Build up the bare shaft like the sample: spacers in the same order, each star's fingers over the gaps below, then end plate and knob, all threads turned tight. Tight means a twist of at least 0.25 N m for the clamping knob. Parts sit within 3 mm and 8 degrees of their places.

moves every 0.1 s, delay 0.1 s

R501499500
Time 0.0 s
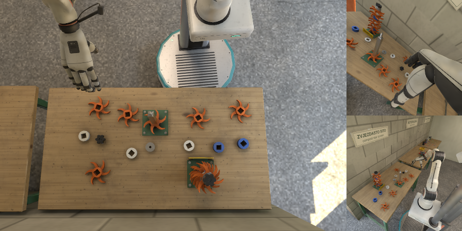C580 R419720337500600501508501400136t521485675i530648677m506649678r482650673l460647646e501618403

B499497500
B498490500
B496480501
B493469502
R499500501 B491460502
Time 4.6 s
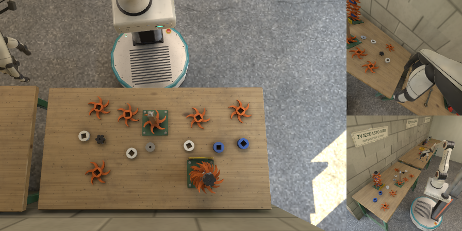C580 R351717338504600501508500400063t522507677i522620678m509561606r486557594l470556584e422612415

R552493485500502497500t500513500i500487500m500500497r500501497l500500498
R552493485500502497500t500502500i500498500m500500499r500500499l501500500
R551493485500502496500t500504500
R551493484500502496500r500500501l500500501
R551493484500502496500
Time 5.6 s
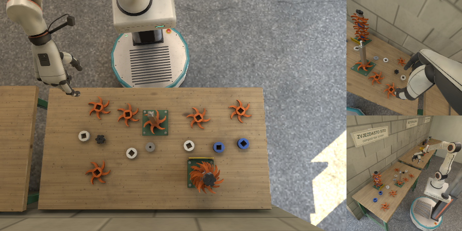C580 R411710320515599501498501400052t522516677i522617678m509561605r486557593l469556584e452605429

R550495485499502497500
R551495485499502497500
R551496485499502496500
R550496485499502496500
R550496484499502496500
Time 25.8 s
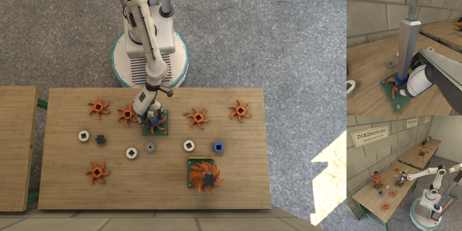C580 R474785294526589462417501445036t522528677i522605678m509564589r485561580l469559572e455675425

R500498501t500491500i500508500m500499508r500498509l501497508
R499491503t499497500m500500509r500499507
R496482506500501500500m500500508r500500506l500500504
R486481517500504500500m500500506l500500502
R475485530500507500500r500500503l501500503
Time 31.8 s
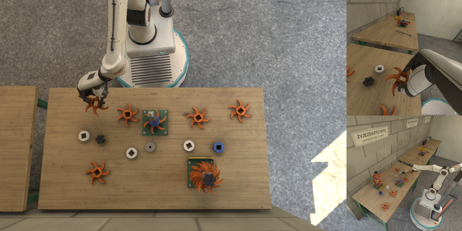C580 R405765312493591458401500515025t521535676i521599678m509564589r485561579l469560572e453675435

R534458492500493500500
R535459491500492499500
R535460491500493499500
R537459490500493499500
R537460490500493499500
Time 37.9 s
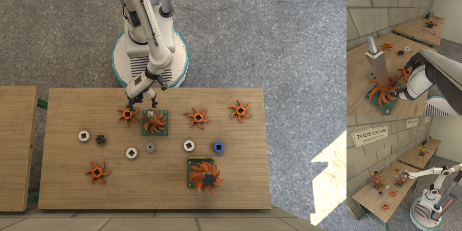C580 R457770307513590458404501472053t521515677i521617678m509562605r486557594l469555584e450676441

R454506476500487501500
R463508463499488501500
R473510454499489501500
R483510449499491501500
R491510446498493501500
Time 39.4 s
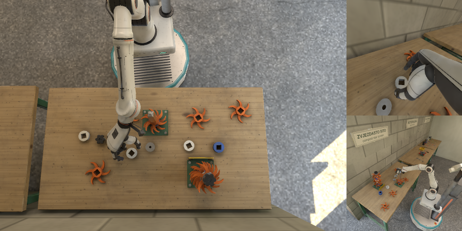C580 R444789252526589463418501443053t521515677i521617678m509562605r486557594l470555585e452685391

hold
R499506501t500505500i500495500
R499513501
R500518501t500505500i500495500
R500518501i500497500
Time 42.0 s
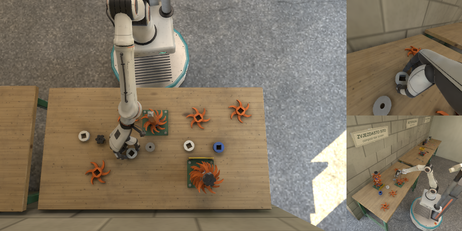C580 R444799253526589463418500443030t522531677i522603678m509562604r486557592l470555583e452687386

Rt503537489m500500495r500500496l501501496
Rt503538488i505461487m500500495r500500496
Rm500500496r500501496l501501497
Ri504461488m500500496r500501496l500501497
R500494501m500500496r500501496l500501497
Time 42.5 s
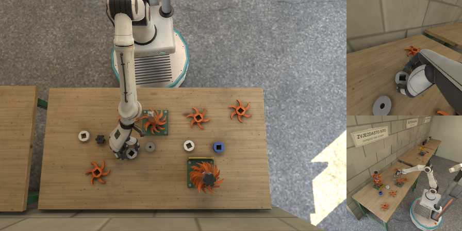C580 R444799253526589463418500443028t522533676i522603678m509561595r486558585l470558577e452687386

R500484501m500500496r500501496l500501497
R500471501t503537489i505462489m500501497r500501496l500501497
R501460501
R504454502500499500500t503535490i506464490m500502498r499502498l500501498
R508452505501497500500t502534490i506465490m500502498
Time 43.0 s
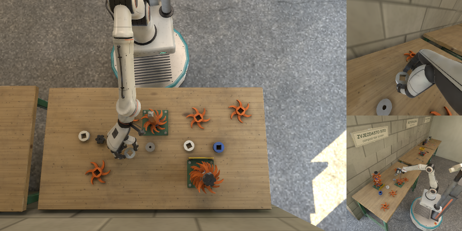C580 R444785253526589462418500443029t522533676i520603678m509562591r486559581l469559573e453684392

R513455508501495500500t502532491i505467491r499502499
R519455511500493500500
R524458514500491500500
R527458516500489500500
R526458517500489499500
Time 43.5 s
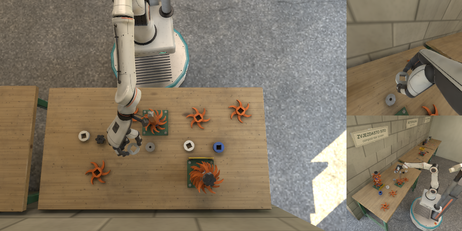C580 R454761258530589466425499434030t521533676i521603678m509564589r485560579l469560572e454679404

R523456517500489499500
R520455515501488499500
R518453515501488499500
R515453516500488499500
R514451518500487500500
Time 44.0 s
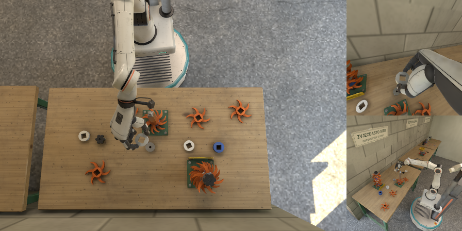C580 R466735268537589473442500419030t521533676i521603678m509564589r485560579l469560572e453676419

R512456522500486500500
R512461529500486499500
R510471537500485499500
R508482544501485499500
R505497538501488499500
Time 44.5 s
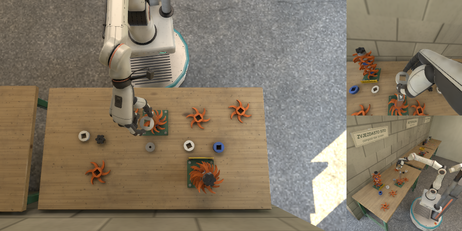C580 R472718283542589482463499407030t521533676i521603678m509564589r485560579l469560572e453675428

R503507526501492499500
R501511513501495500500
R499507505t501531492
hold
hold
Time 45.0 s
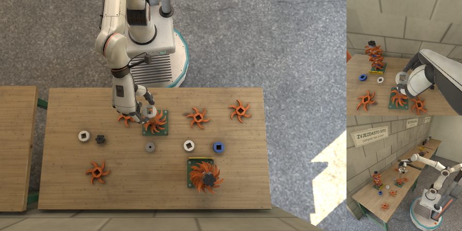C580 R474720293544589488473500404030t521532676i521603678m509564589r485560579l469560572e453675438

hold
R499509500
R498519500500501499500
R498525501
R498525501t503531491i505468491
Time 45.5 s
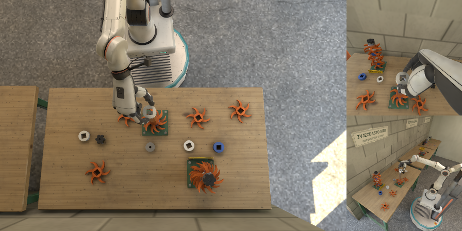C580 R474727293544589488472501404030t520532676i521602678m509564589r485560579l469560572e453676438

R499521500
R499518500t504532492
R499523501t504534490i505464489
R499531501t504536490i505463489
R499539500
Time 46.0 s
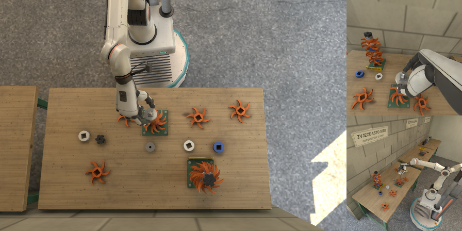C580 R473738293544589488472501404030t520532676i522603678m509564589r485560579l469560572e453675438

R499546500
R500549501
R500550501
R499543501
R499536501t504535490i504465489
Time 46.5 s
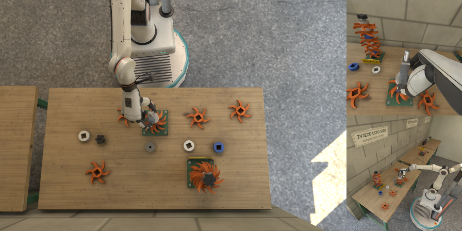C580 R473764293544589488473501404030t520532676i522602678m509564589r485560579l469560572e453675433

R499523500
R499514500
R499505501
hold
hold
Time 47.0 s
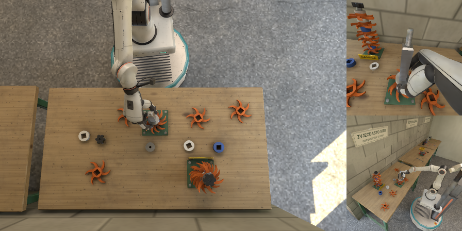C580 R473773293544589488472500404030t521532676i521602678m509564589r485560579l469560572e453675429

R500500501t502528493i504473493
R500499501t500509498i501491498
Rt500499500i500501500
R500499500499500500500
Rt500498500i500501500
Rt500498500i500502500
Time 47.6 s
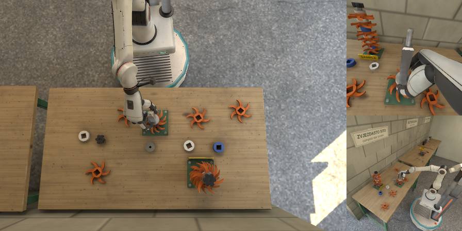C580 R473773293544589487472500404034t521530677i521605678m509564589r485560579l469560572e453675429

Rt500493500i500505500m500499502r500499502l500499502
Rt500488500i500511500m500499508r501496504
R500498501t500490500i500508500m500499508r500498508l501497507
R499490501t500495500m500500509r500499506l502496506
R497478501m500499508r500500504l501498507
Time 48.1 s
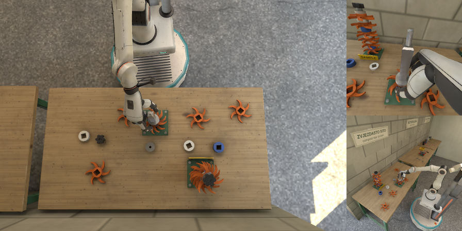C580 R473772293544589487472500404050t521518677i521615678m509563597r486557586l469557577e453675430

R490464503500501500500m500499507r500500503l501499505
R483454506r500500503l500501504
R480448507r500500503l501500502
R482447506501500501500r500500503l500500501
R491447503501499501500r500500503
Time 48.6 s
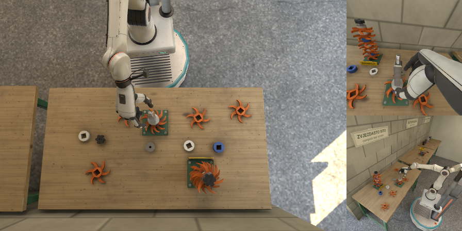C580 R467753295544588486471499404050t521518677i521615678m509562605r486557591l470556584e454676438

R500445501501497501500
R512448500501497500500
R524451500500497500500
R537463501500500500500
R548474501501503500500
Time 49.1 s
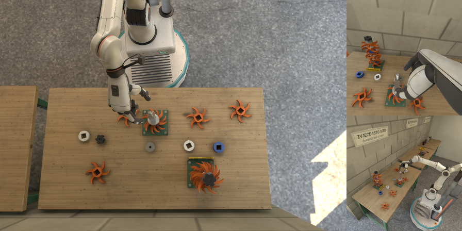C580 R470725296544589488474500404050t521518677i521615678m509562605r486557594l469555584e454676440

R553491502501506500500
R553504503500506500500
R549518503500505500500
R544530503500504499500
R539540503500503499500
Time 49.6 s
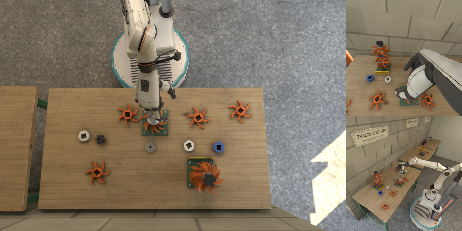C580 R497722296541590484465500406050t521518677i521615678m509562605r486557594l469555584e451676439

R533544503500503499500
R528547503
R526550503500501499500
R523549503500501500500
R522549502
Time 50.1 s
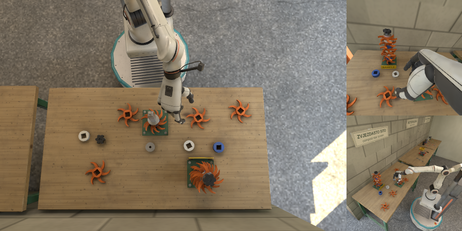C580 R517749298540590483461500408050t521518677i521615678m509562605r486557594l469555584e453675431

R522550502
R522551503
R520549503500501499500
R518549502
R512541501500501500500
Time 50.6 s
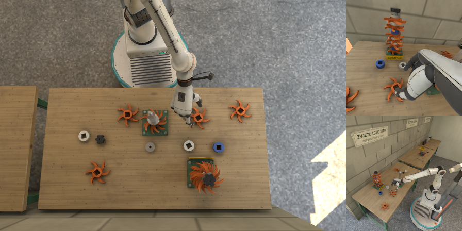C580 R528774299540590483460500408050t521518677i521615678m509562605r486557594l469555584e459676422

R505531501
R501516501
R499506501
hold
hold
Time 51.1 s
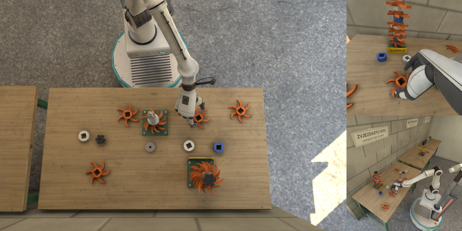C580 R532788300540590483460500409050t521518677i521615678m509562605r486557594l469555584e464677415

hold
hold
R499499500
R498499499
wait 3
R500506501t500505500i500495500
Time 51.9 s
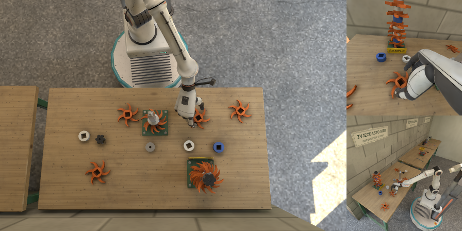C580 R531788299540590483459500409050t521518677i521615678m509562605r486557594l469555584e464677415

R500513500
R500517500t500505500i500495500
R500517500t500504500i500497500l501500500
R500514501t500512499i501488499m500500497r500500497l501501498
R500509500t500501500i500498500m500500501r500499500l501500500
